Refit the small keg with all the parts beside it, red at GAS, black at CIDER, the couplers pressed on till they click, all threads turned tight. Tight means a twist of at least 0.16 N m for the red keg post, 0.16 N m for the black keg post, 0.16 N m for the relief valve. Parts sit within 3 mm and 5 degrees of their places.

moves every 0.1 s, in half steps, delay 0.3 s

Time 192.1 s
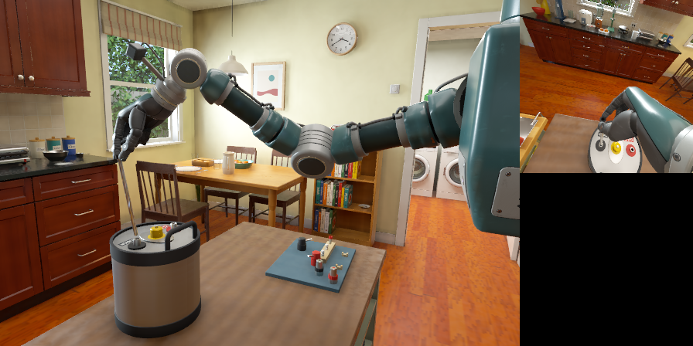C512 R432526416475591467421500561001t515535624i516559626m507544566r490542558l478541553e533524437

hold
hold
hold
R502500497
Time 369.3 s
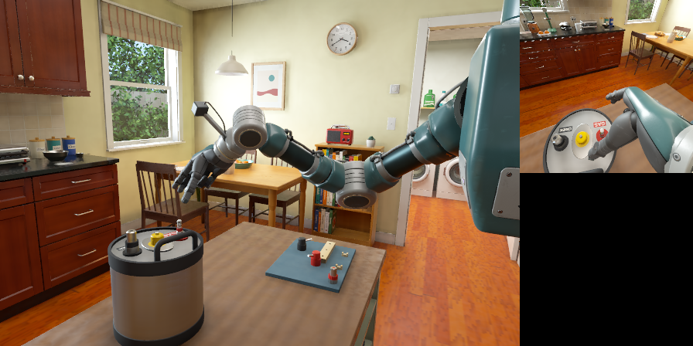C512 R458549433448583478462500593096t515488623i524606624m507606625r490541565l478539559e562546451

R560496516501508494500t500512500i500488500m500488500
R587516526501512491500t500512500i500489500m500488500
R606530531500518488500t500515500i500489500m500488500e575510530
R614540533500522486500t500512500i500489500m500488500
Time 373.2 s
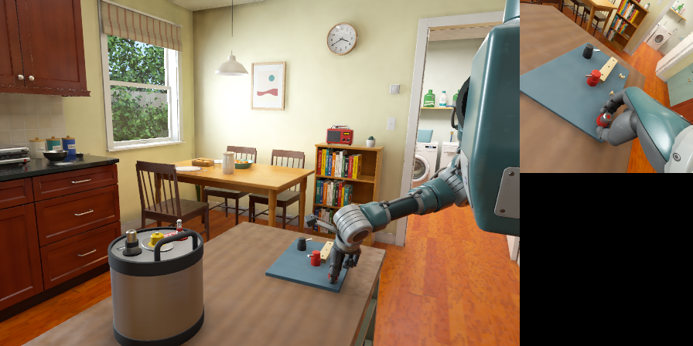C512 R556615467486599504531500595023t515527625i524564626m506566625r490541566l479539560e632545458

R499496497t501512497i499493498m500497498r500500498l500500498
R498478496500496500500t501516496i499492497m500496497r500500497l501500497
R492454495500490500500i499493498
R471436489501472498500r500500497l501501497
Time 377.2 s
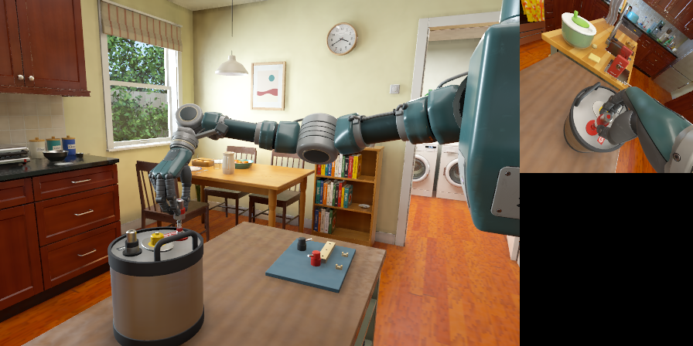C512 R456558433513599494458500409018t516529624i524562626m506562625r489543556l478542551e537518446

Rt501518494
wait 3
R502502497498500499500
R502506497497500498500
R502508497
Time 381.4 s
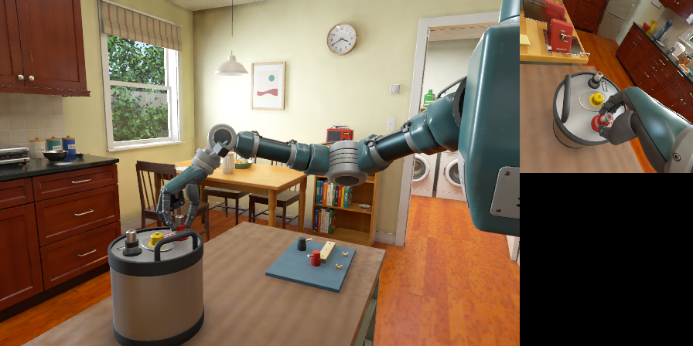C512 R457568433503599486403500477018t513530624i525562626m506564625r489543556l478542551e559535457

R504498493501602498500
R504498493501604498500
R504500493501602498500
R504498493499602497500e429498428
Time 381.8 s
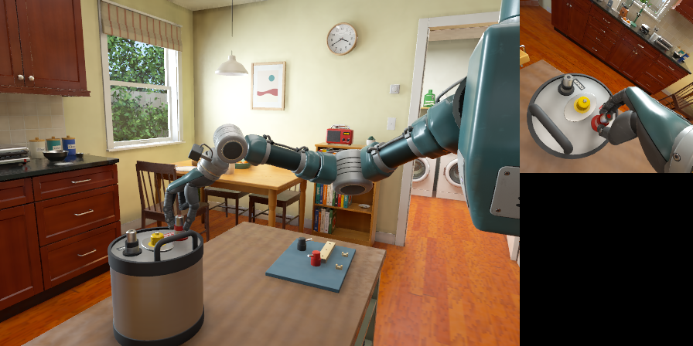C512 R457568433493599487411500547018t515530624i524563626m507563625r489543556l478542551e559540455

R503498492499594497500e431488429
R501500494502580497500t501513497m500494498
R501498494502552497500t501507499i499495499m500497499
R503498495t500501500i500501500m500501500
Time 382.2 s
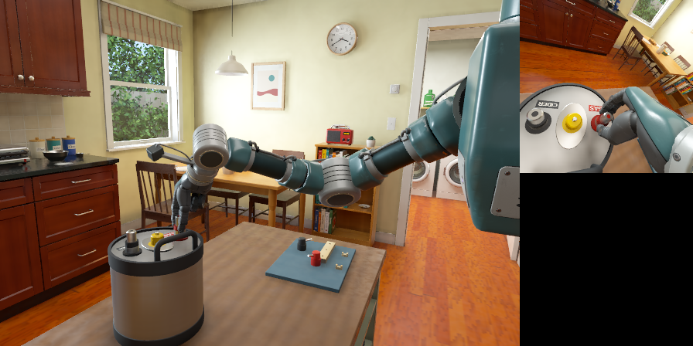C512 R457568433486599495468501595018t516530624i524563626m507563625r489543556l478542551e547542441

Rt501499500i500502500m500501500
Rt501498500i500502500m500502500
Ri500502500m500502500
Rt500497500i500503500m500503500
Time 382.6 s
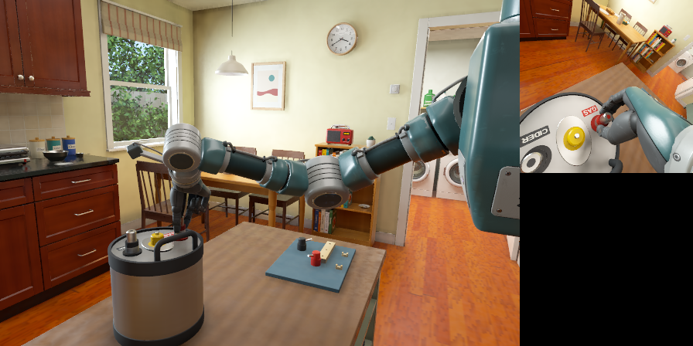C512 R457568433486599501507500600020t515529625i524563626m507564625r489543556l478542551e539541432

Ri500503500m500503500
Rt500499500
Ri500502500r500498504l501498503
R499500497500486500500t499500500i500501499r500499504l500499503
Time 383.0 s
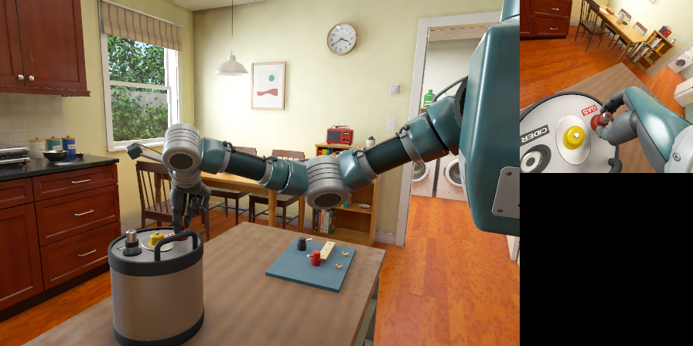C512 R457568432486599501507500600026t516526625i524567626m507567625r489543556l478542551e539541432

R499500497500460500500i500500499r501498507l501498505
R500500500500432500500l500499503
R502498501499412502500r500500504l500500502e559504572
R502498501499402502500r500500502l500500502
R502498501502398501500r500500502
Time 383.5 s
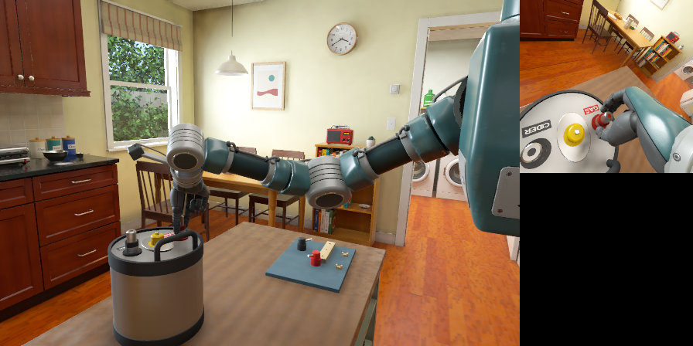C512 R457568432486599499493500600028t515525625i524569626m507568625r490541560l478540554e541541435

R498498499502398501500r500500502
R498498499499398502500r500500502l501500502e542476550
R498496499499400502500
R498496499499404502500
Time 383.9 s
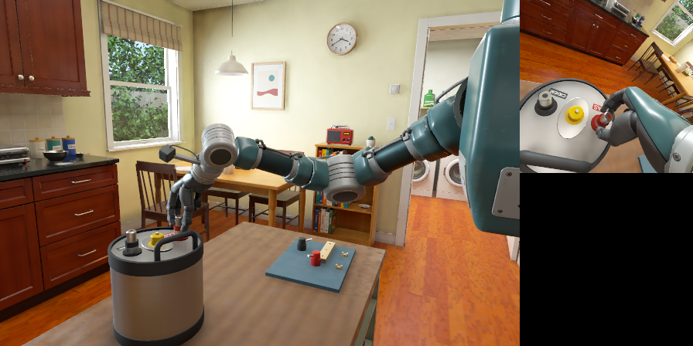C512 R457569433491599491430500572028t515525625i524569625m507568625r490541564l478540557e554542449

R497498498499408502500l500499501e490464515
R497496498499408502500
R498496499499406502500
R498498496499404502500
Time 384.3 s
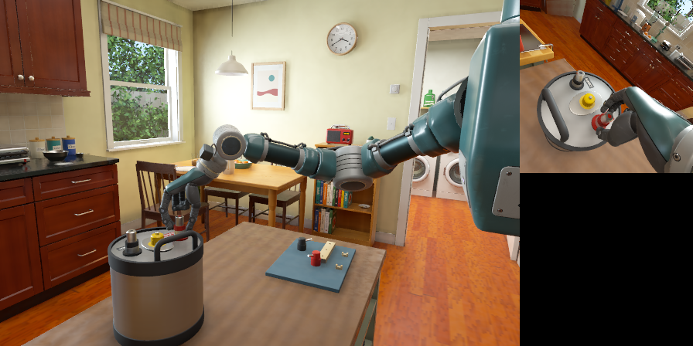C512 R457569433500599487400501505028t515525625i524569625m507568625r490541566l479540559e560536458

R499498494499404502500
R500498493500414500500
R501498494502432501500t500504500i500497500m500496500
R503498495502464501500t500506500i500495500m500495500
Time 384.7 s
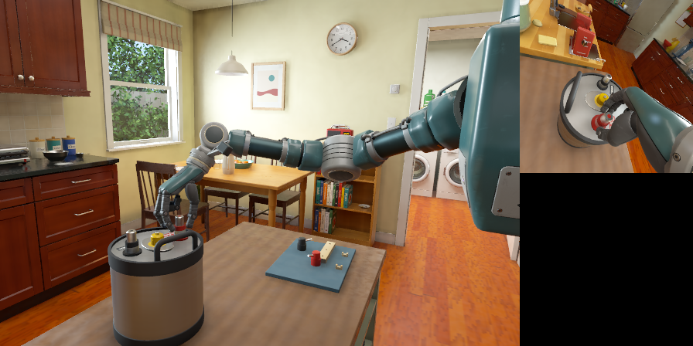C512 R457569433509599489420500439028t515525625i524569625m507568625r490541566l478539560e551529455

Rm500494500
Rt500501499i500495500m500494500
Ri500495500m500499499
R502500497i499495500
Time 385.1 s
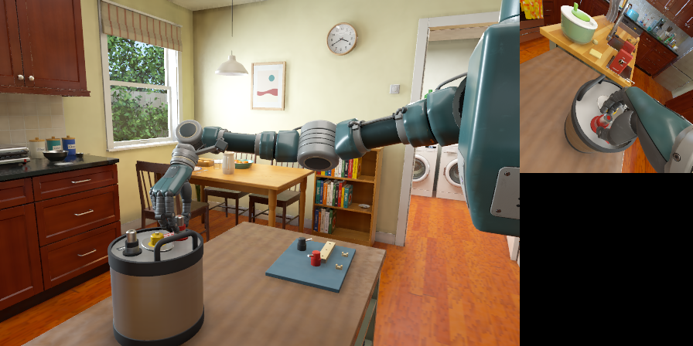C512 R456568433513599494458500409025t515526625i524566625m507565626r490541566l478539560e537521444

Rt500504500i499499500m500497499
Rt501510498i499498499m499494499r500500498l500501499
Rt501513497i499496498m499493498r500500497l501500497
R503500499l501501497
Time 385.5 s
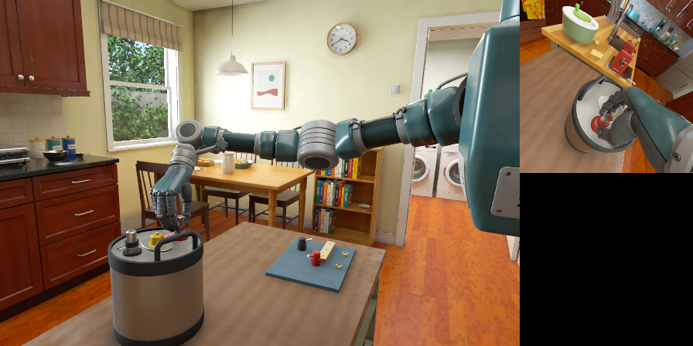C512 R456568433513599494458500409021t515526624i524562626m507564625r490541566l478539560e537521444

R503500499t500510497i499495498r500500497
Rt500510497i499494498m500493497r500500497l501500497
Rt500511497i499493498m500492497l500500498
Rt501513497r500500497l500500498
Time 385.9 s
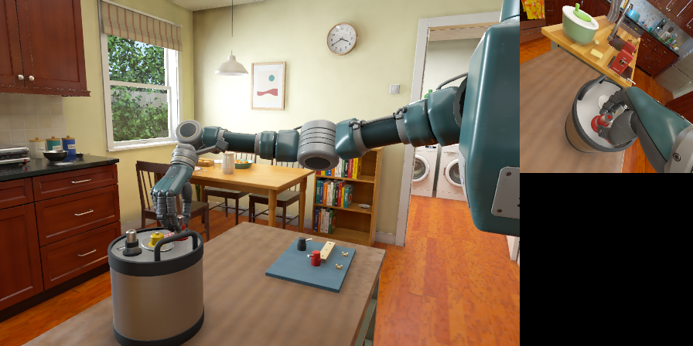C512 R457568433513599494458500409019t515529624i524562625m506563626r490540564l479539557e537521444

Rt501514496m500491497r500500497l500500498
R503500499500518500500i499493498l500501498e519506519
R502498501500544500500r500501497l500501498
R503498502500570500500t500514496l500501498
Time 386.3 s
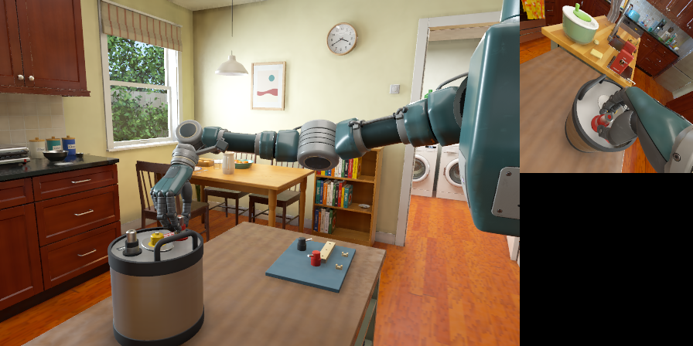C512 R457568433513599494458500409018t515529624i524562625m506563626r490540560l479540555e537521444

R503498502500588500500
R504498500500594500500r499501499l500501499
R504500500500592500500
R504498500500590500500e542520519
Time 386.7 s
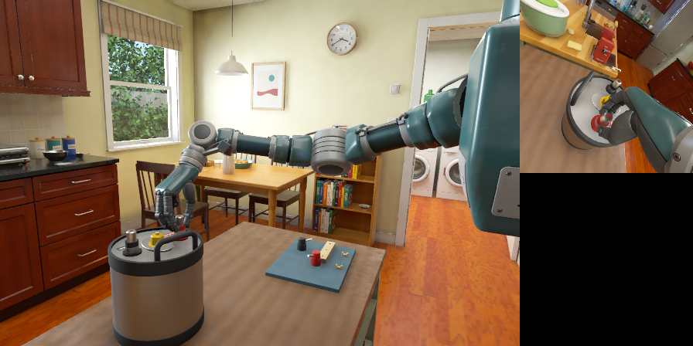C512 R457569433510599490427500431018t515530624i524562625m507563626r490541557l478541552e546526452

R504498500500590500500r500501499
R506500499500590500500
R504500498500594500500
R504500498500600500500
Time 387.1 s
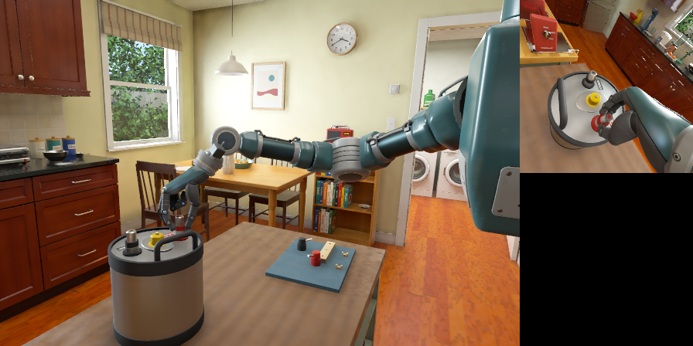C512 R457569433502599486400500492018t514530624i524562625m507563626r490542556l478542551e560532460

R504500498501602498500
R502500497501602498500
R502500497501604498500
R502500497501602498500t502512497m499492497r500501500e431500426
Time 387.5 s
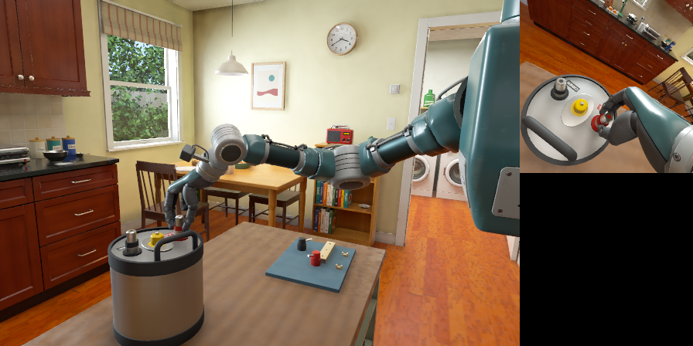C512 R457569433491599488420500560018t514530624i524562625m507563626r490543556l478542551e559536456

R503500495501588498500t501511497i498495498m499494497
R503500495501570498500t501508498i499497499m500495498
R502500497500540500500t500503500i500499500m500498500r500499500
R502500497500510500500t499500500i501500500m501501500
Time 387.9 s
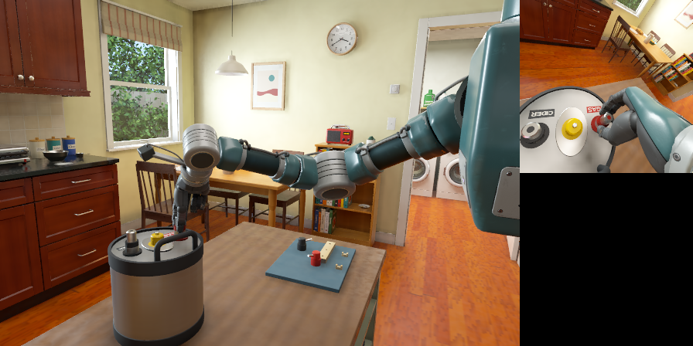C512 R457568433486599498483500598018t514529624i524561625m506562626r490543556l478542551e545539442

R504500498500476500500t500499500i500501500m500501500
R503500499500446500500t500499500i500502500m500502500e534502547
R502500501500422500500t500498500i500503500m500502500
R500498500500406500500t500497500i500504500m500504500
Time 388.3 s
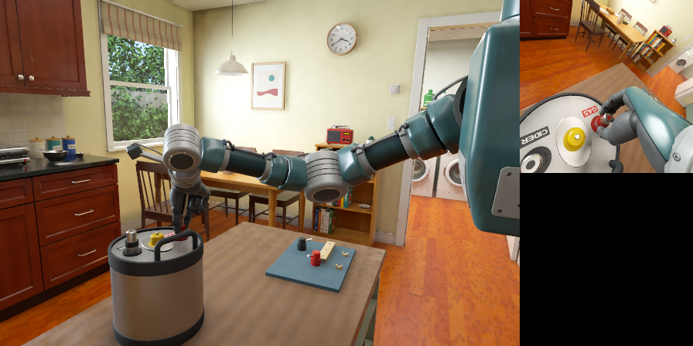C512 R457568433486599501505500600021t514527625i525562625m507563626r490542556l478542551e539538434

R501498498500400500500t500497499i500503500e564492571
R499496497501398503500t501499500i500503500m500504500r500499502l500499502
R498496499499398502500t501501500m500502500r500498506l500499503
R498496499499398502500i499501500l501497504
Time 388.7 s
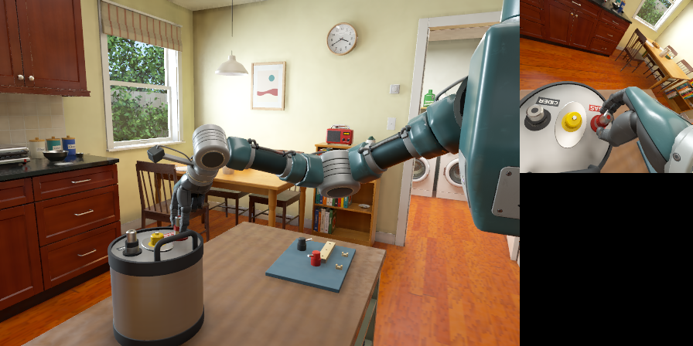C512 R457569433489599493447500585027t514524625i524566625m507566626r490542556l478542551e549539447

R497496498499402502500l501499505
R497496498499408502500r500500502l500500503e502464520
R497494498498412503500r500500502l500500503
R498494499498412503500m500499499r500500502
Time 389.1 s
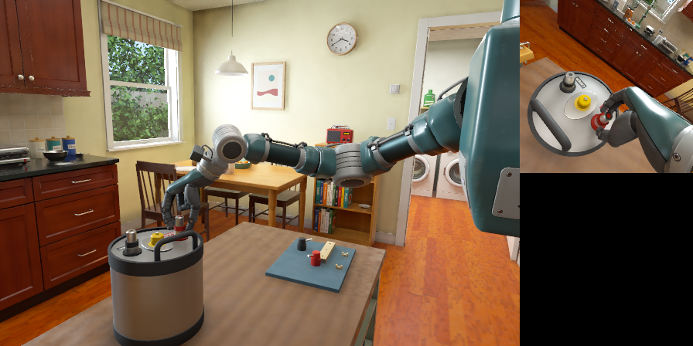C512 R457569433498599487403501525029t515525624i524568625m507569626r490540561l478539555e560535458

R498498496499410502500r500500502
R498498496502406501500r500500502l501500501
R499498494501408503500r500500502
R500498493499418502500l500500501
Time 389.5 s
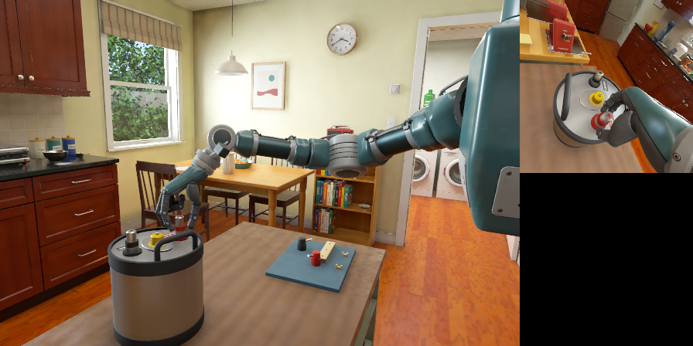C512 R457569434506599487409501459028t515525624i524568625m506568625r490540564l478539558e558529459

R501500494500438500500t500504500i500496500m500497500
R502498497502468501500t500506500i500495500m500496500
Ri500495500m500496500
Rt500500499i500495500m500496500
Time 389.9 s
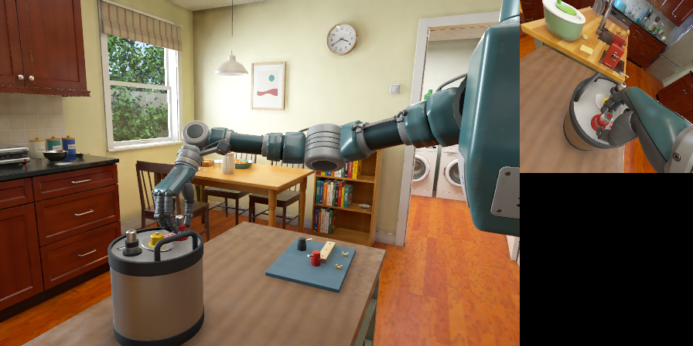C512 R456569433512599492451499413028t515525624i524568625m506568625r490540566l479539559e542523449

R504500498t500502499i500499499m499500500
Rt501507499i499496499m500497499r500500499l501500499
Rt501513497i499494498m500495498r500500497l501500497
R504500498500508500500t501515496i499492498m500494497
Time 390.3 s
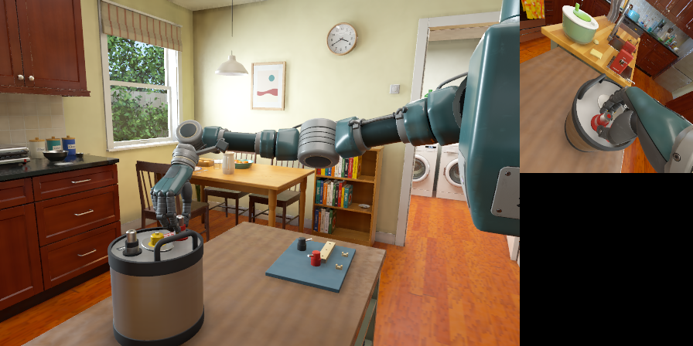C512 R456569433512599494458500409022t515528624i524565626m506565626r490540566l478539560e537520445

R504500498500534500500m500493497r500500497
R504498498500560500500i499491497r500500497l501500497
R506498499500580500500e575532558
R503498499500590500500t503513497r500500497
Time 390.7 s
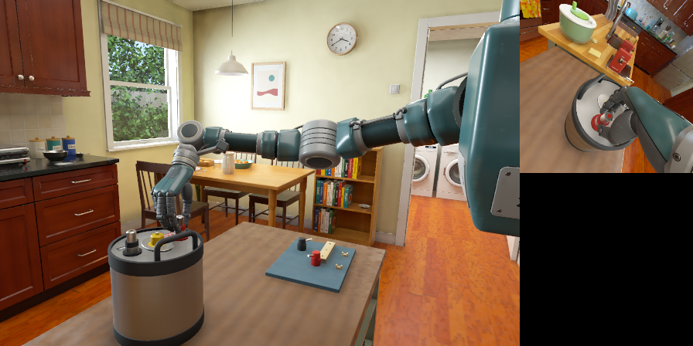C512 R456569433512599493453500412018t515531624i524564625m506564625r490540563l479539557e538521446

R504498498500592500500i498492498r500500497l500500498
R504498498500590500500e549522523
R504498498500590500500
R502498497500590500500i498491497r499501498l500501499
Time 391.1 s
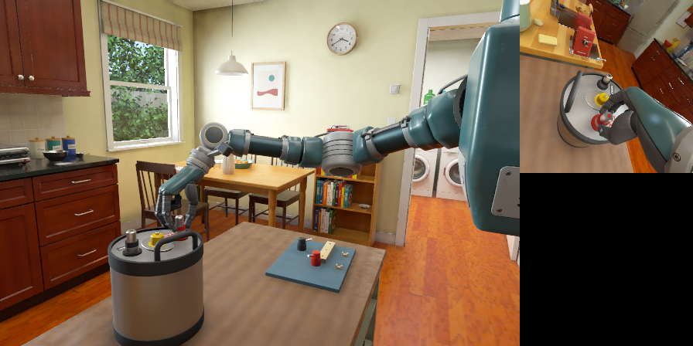C512 R457569433507599488411501454018t514531624i524564625m507564625r491540560l480539554e554528457

R502500497500592500500
R502500497500596500500
R502500497500600500500t503513496r500501499l500501499
R502500497500602500500
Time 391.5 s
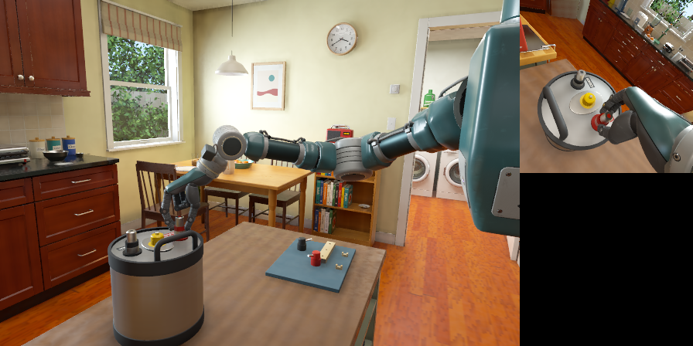C512 R457569433498599487402501519018t515531624i524564625m507564625r490540558l479540553e561532461

R500500496500604500500
R500500496500604500500i499492498r500502499l500501499e431504429
R500500496501594498500
R500500496501578498500
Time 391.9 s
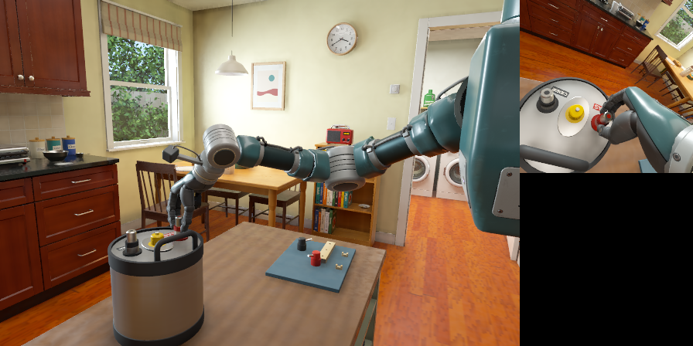C512 R457569433489599491441500581018t515530624i524563625m507563624r490541557l478541552e554536453

R502500497501554498500t502508498i499497499m500497499
R501500498500524500500t501500500i499500500m500499500r500499501l500499501
R501500498500490500500t500499500i500501500m500501500
R502500501500458500500t500498500i500502500m500502500
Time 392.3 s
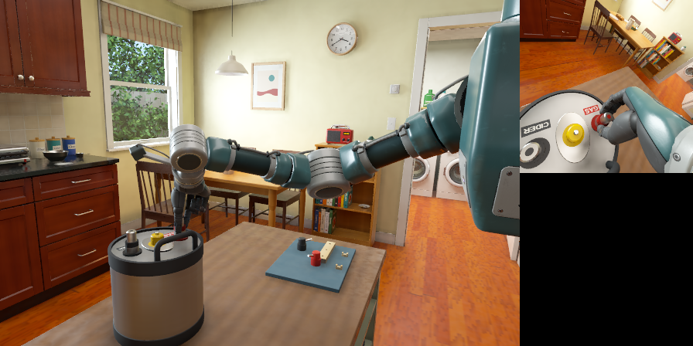C512 R457569433486599500502500600018t515530624i524563625m507563624r490543556l478542551e541537438

R500500500500430500500t500498500i500503500m500503500e544500558
R500498500500412500500t500498500i500503500m500503500
R502498501502402501500t500498500
R501498498502398501500t500499500e565486569
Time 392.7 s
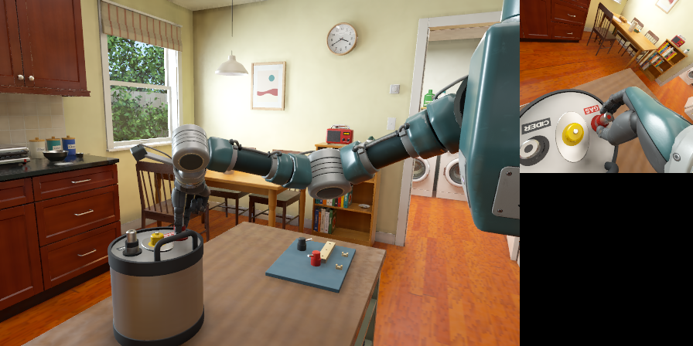C512 R457569433486599498487500599023t515527625i524565625m507565625r490542557l478541552e541537439

R499496497499396502500t500499500
R498496499499396502500r500500503l501499504
R498496499499400502500r500499504l501499503
R497496498499406502500i500501500m500501501r500497504e511466524
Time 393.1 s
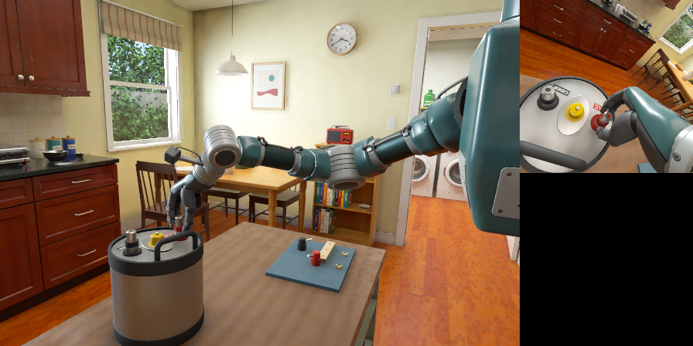C512 R457569433492599490424500565027t515525625i524567625m507567625r490542557l478541552e554536454

R497496498499410502500r500499505l501498503
R498496499499414502500r500500504
R498496496499414502500r500501504
R498498496499412502500l500500502
